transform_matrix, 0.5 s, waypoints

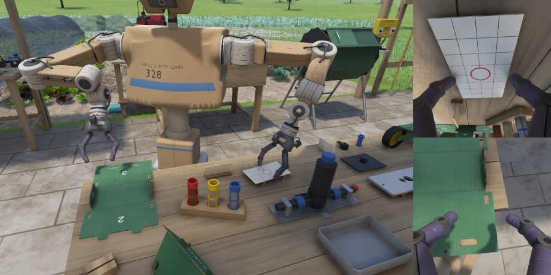R 368 -189 74, 54 18 -82, 31 -95 0, 70, tips 0 -44 145, 0 43 145. L 256 414 32, 24 -35 -91, 82 57 0, 77, tips 0 47 146, 0 -46 147. Base. Camera 1040 313 553, -87 -15 -46, -17 99 1
right matrix: 0.782 0.312 0.540 0.368 0.258 -0.950 0.175 -0.189 0.568 0.003 -0.823 0.074; gripper: 0.070; thumb: 0.000 -0.044 0.145; index: 0.000 0.043 0.145
left matrix: -0.517 0.822 0.238 0.256 0.745 0.569 -0.348 0.414 -0.422 -0.003 -0.907 0.032; gripper: 0.077; thumb: 0.000 0.047 0.146; index: 0.000 -0.046 0.147
base: 0.000 0.000 0.000

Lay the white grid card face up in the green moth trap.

right matrix: 0.782 0.312 0.540 0.367 0.258 -0.950 0.176 -0.189 0.568 0.002 -0.823 0.074; gripper: 0.071
left matrix: -0.524 0.816 0.244 0.255 0.741 0.578 -0.343 0.413 -0.421 0.001 -0.907 0.023; gripper: 0.051; thumb: 0.000 0.037 0.145; index: 0.000 -0.033 0.146
base: 0.001 0.000 0.000
